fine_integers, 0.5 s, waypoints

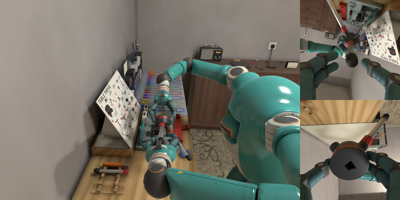R 448 7 254, -3 90 -43, -100 -3 1, 56, tips 0 -39 145, 12 35 146, -12 34 146. L 449 204 303, -1 -96 -26, 98 4 -18, 42, tips 0 30 145, 12 -29 147, -12 -29 147. Base. Camera 453 751 747, 6 -88 -47, -100 -8 1
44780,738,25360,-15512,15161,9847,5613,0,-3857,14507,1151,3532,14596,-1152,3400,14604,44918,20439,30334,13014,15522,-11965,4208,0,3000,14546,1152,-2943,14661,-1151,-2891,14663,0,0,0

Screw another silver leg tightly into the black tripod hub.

44771,731,25401,-15488,15142,9875,4183,0,-24,13238,1152,423,13638,-1152,322,13637,45186,20682,29680,12729,15180,-12243,3315,0,2500,14546,1152,-2443,14661,-1152,-2391,14663,3,-5,0
